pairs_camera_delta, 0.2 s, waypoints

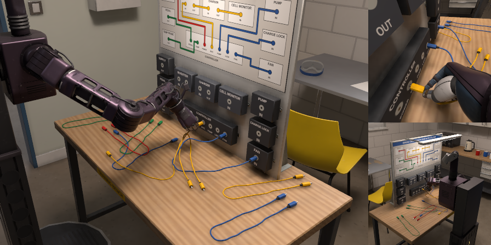R 48 10 1470, 32 40 86, 53 67 -51, 0, tips 11 33 105, 13 47 106, 5 36 61, -8 34 54, -18 33 49. Base. Camera 1568, 0 -89 -45

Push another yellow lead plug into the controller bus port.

position x=+6 y=-5 z=+5 rotation rx=+0.2 ry=+0.0 rz=-0.2 thumb thumb_x=+4 thumb_y=+20 thumb_z=-8 index index_x=+4 index_y=-23 index_z=-9 middle middle_x=+0 middle_y=+0 middle_z=-3 ring ring_x=+0 ring_y=+0 ring_z=-2 little little_x=+1 little_y=+0 little_z=-2 | base forward=+0 left=+0 turn_left=+0.0
